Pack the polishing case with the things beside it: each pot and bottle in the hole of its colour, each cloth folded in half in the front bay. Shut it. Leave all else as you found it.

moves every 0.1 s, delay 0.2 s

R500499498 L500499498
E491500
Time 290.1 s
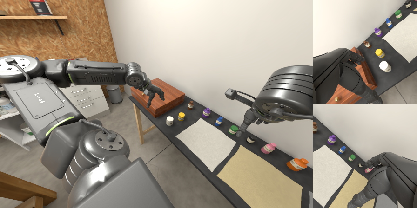C539 R575566303500600500578500563080t513490603i518589604m503590605r489590602l476588586e587502221 L501583355500600500422500437081t513510603i518411604m503410605r489410602l476412586e413529313 E551540

E467501
E433503
E399505
E375506
E364506
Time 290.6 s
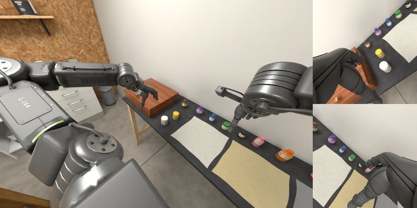C540 R567566310500600500571500570080t513490603i518589604m503590605r489590602l476588586e587502230 L488583354500600500429500430081t513510603i518411604m503410605r489410602l476412586e405529304 E545540

E370506
E391505
E425504
hold
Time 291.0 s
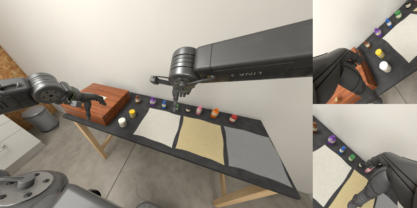C541 R516565332500600500526500597080t513490603i518589604m503590605r489590602l476588586e574501273 L425582330500600500474500403081t513510603i518411604m503410605r489410602l476412586e379528244 E515541

hold
hold
hold
hold
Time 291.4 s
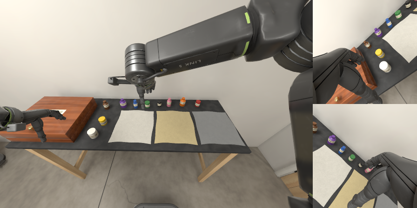C542 R489565332500600500500500600080t513490603i518589604m503590605r489590602l476588586e560501290 L402582307500600500500500400081t513510603i518411604m503410605r489410602l476412586e379528213 E500542

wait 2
R501498499 L501498499
R501494499e499495501 L501493499e500494501
R501487499e499488501 L501486499e500488501
R501479499e499480501 L501479499e500479501
R501472498e499474500 L501472499e500475500
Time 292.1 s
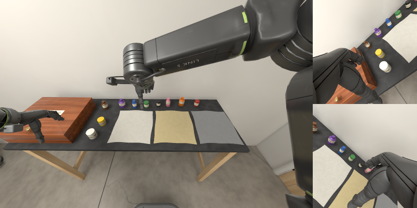C542 R488565332500600500500500600080t513490603i518589604m503590605r489590602l476588586e560501290 L402582307500600500500500400081t513510603i518411604m503410605r489410602l476412586e379528212 E500542

R501466498e500471499 L501466499e500472500
R501466499e500470499 L501465499e500472500
R501468499e500471500 L501467499e500472500
R501470499e499472500 L501470499e500472500
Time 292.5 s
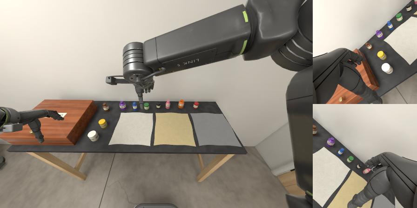C542 R488564332500600500500500600080t513490603i518589604m503590605r489590602l476588586e560501290 L402581307500600500500500400081t513510603i518411604m503410605r489410602l476412586e379528212 E500542

R501472499e499473501 L501472499e500473501
R501471499e499473500 L501472499e500473500
R501472499e499473501 L501472498e500474500
R501472498e499472501 L501471498e500473500
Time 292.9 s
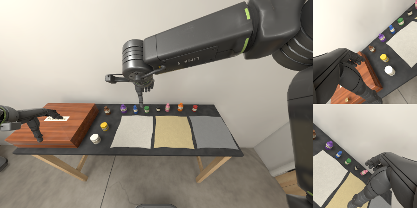C542 R488563332500600500500500600080t513490603i518589604m503590605r489590602l476588586e560500290 L402580307500600500500500400081t513510603i518411604m503410605r489410602l476412586e379528212 E500542

R502471498e499472501 L501471498e499472501
R502471498e499471501 L501471499e499471501
R502470499e499471501 L501470499e500470501
R501470499e499471500 L501470499e500470501
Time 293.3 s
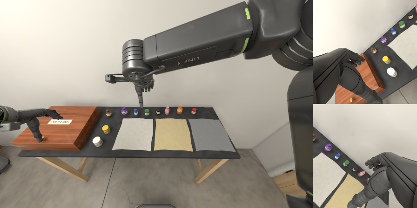C542 R488563332500600500500500600080t513490603i518589604m503590605r489590602l476588586e560500290 L402580307500600500500500400081t513510603i518411604m503410605r489410602l476412586e379528212 E500542

R501471499e499472500 L501470499e500471501
R501472499e499472500 L501471499e500473501
R501473499e499473501 L501472499e499473501
R501475499e499473502 L502475499e499473501
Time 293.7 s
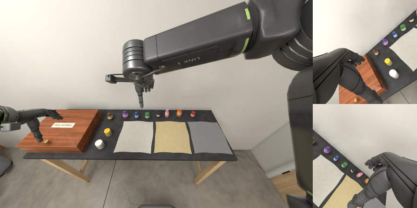C542 R488563332500600500500500600080t513490603i518589604m503590605r489590602l476588586e560500290 L401580307500600500500500400081t513510603i518411604m503410605r489410602l476412586e380527212 E500542

R501479498e498476503 L502480499e499474502
R502486498e499483502 L502486499
hold
R502497499
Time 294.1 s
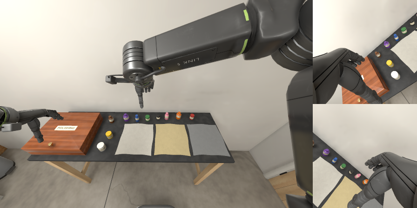C542 R488564332500600500500500600080t513490603i518589604m503590605r489590602l476588586e560501290 L402581307500600500500500400081t513510603i518411604m503410605r489410602l476412586e379528212 E500542

hold
hold
hold
L501499498
B501503500
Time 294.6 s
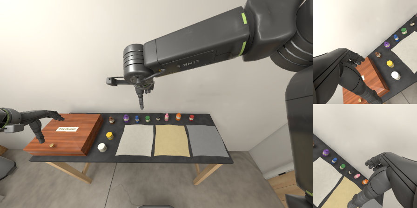C542 R488565332500600500500500600080t513490603i518589604m503590605r489590602l476588586e560501290 L402582307500600500500500400081t513510603i518411604m503410605r489410602l476412586e379528212 E500542

B502509500
B504516500
B506522500
B508528500
B509533500
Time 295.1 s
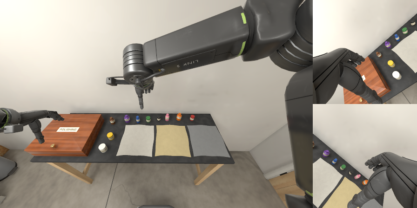C542 R488565332500600500500500600080t513490603i518589604m503590605r489590602l476588586e558501291 L401582307500600500500500400081t513510603i518411604m503410605r489410602l476412586e378528212 E500542

B511538500
R500499498 B512543500
B513548500
B514552500
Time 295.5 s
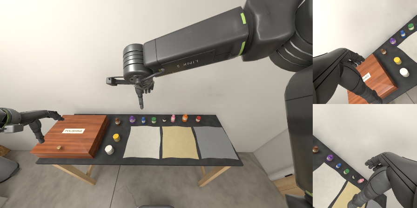C542 R488565332500600500500500600080t513490603i518589604m503590605r489590602l476588586e560501290 L401582307500600500500500400081t513510603i518411604m503410605r489410602l476412586e379528212 E500542

B515555501
B516558501
B516560500
B517562500
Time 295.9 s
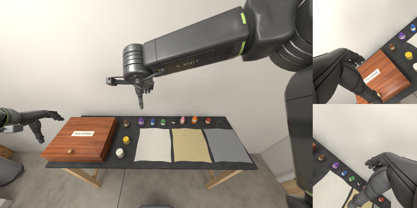C542 R488565332500600500500500600080t513490603i518589604m503590605r489590602l476588586e559501290 L401582307500600500500500400081t513510603i518411604m503410605r489410602l476412586e379528212 E500542

B517563500
B517563500
B517563500
B517562501
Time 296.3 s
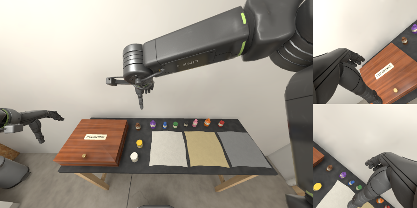C542 R488565332500600500500500600080t513490603i518589604m503590605r489590602l476588586e560501290 L401582307500600500500500400081t513510603i518411604m503410605r489410602l476412586e379528212 E500542

B517560501
B516558500
B515556500
B514552500
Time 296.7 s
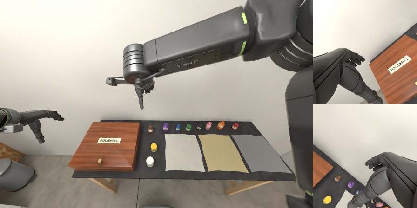C542 R488565332500600500500500600080t513490603i518589604m503590605r489590602l476588586e561501290 L402582307500600500500500400081t513510603i518411604m503410605r489410602l476412586e380528212 E500542

B513548500
B512544500
B511539500
B510533500
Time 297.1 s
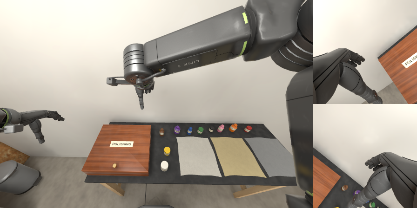C542 R488565332500600500500500600080t513490603i518589604m503590605r489590602l476588586e561501290 L402582306500600500500500400081t513510603i518411604m503410605r489410602l476412586e380528212 E500542

B508528500
B506523500
B504516500
B503510500
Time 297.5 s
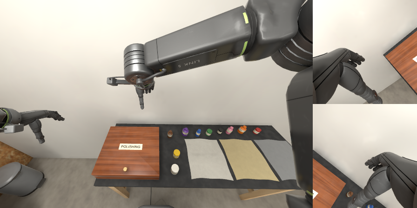C542 R489565332500600500500500600080t513490603i518589604m503590605r489590602l476588586e561501290 L402582306500600500500500400081t513510603i518411604m503410605r489410602l476412586e380528212 E500542

hold
hold
hold
hold
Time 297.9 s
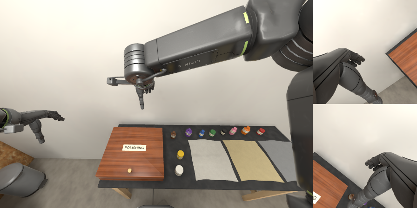C542 R489565332500600500500500600080t513490603i518589604m503590605r489590602l476588586e562501290 L402582306500600500500500400081t513510603i518411604m503410605r489410602l476412586e380528212 E500542

hold
hold
hold
hold
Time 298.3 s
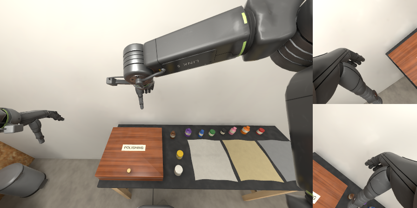C542 R488565332500600500500500600080t513490603i518589604m503590605r489590602l476588586e560501290 L401582307500600500500500400081t513510603i518411604m503410605r489410602l476412586e379528212 E500542

hold
hold
hold
L501499499
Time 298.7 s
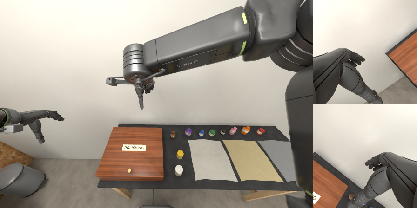C542 R488565332500600500500500600080t513490603i518589604m503590605r489590602l476588586e560501290 L402582307500600500500500400081t513510603i518411604m503410605r489410602l476412586e380528212 E500542

hold
hold
E506509
E518529
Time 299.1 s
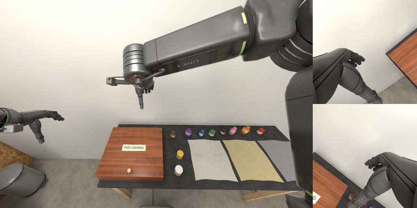C542 R488565332500600500500500600080t513490603i518589604m503590605r489590602l476588586e560501290 L402582307500600500500500400081t513510603i518411604m503410605r489410602l476412586e379528212 E500542

E530549
E533554
E525540
hold
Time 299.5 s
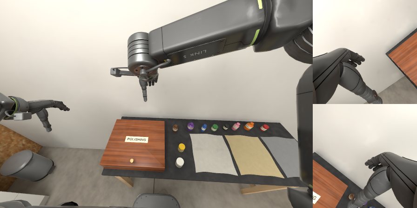C547 R494563334500600500505500600080t513490603i518589604m503590605r489590602l476588586e563499288 L406580313500600500495500400081t513510603i518411604m503410605r489410602l476412586e379526220 E503547

hold
hold
hold
hold
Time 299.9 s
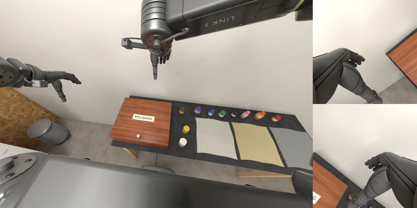C555 R503560337500600500514500599080t513490603i518589604m503590605r489590602l476588586e568496285 L414577324500600500486500401081t513510603i518411604m503410605r489410602l476412586e378523233 E508555

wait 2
Li499500500m500507500r500502500
Li497500500m500525495r500521501l501508504
Li496500500m501544478r501546487l503534504
Li496500500m502543461r502550465l506552486
Lm501525464r502532455l505543464
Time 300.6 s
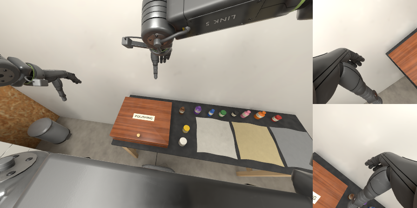C555 R503560337500600500514500599080t513490603i518589604m503590605r489590602l476588586e568496285 L414577324500600500486500401081t513510603i517411604m503421605r489416603l477414587e378523233 E508555

Lm501508480l503520464
Lm500501493l500502477
Lr500500496l500500494
R502500498t500503501i500497501m500497500r500497500l500498501 L502500498t500497501i500503501m500500499l500499497
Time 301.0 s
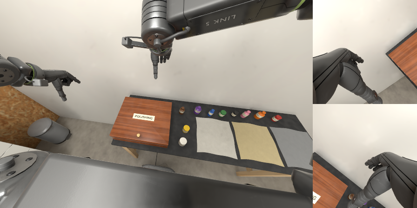C555 R503560337500600500514500599080t513490603i518589604m503590605r489590602l476588586e568496285 L414577324500600500486500401060t513511603i513412604m505463564r492467560l482468559e378523233 E508555

R504502498t500505501i500495501m500495500r500495500l500497502 L505504498500503500500t500492501i500509501
R509507496m500495500r500495500 L510510497500506500500t500489501i500512501
R516514494t500506500i500495500m500495500r500495500 L519521496500512500500t500488500i500510499
R523521493t500502500i500499500m500499500r500496500l500496502 L527530495500517500500t500489500i500505499
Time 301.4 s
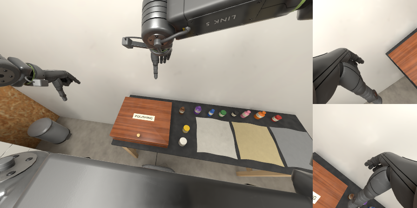C555 R503560337500600500514500599080t513492604i518586605m503587605r490587602l476586587e569496285 L414578324500600500486500401055t513507604i513417606m505463563r492467556l482467551e378523233 E508555

R528526492t500513501i500494501m500497500 L533537494500520500500t500490500i500506499
R529528491t500501500i500499500l500499501 L535540493500522500500
R530528490t500508501i500496501l500499500 L536541493500523500500
R530528490t500495499i500501499 L535541493501523500500t500495500i500505500
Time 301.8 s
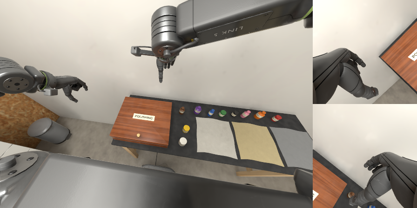C555 R509566335500600500514500599071t513499605i518581606m503583605r490582602l476582589e573498285 L421586323500600500471500404035t513493605i513428606m505463562r492467556l482467550e377526237 E508555

R530528490 L536541493500523500500t500486498i501514498m500500498r500500498l500500498
R530528490i500502499l500502499 L536541493500523500500t500498500i500504500m500501500r500500499l500500499
R530528490t500498500e520510498 L536540493500523500500t500504500i500496500m500500501r500500501
R530529490 L535540492501523500500i499492501m500500501r500500501
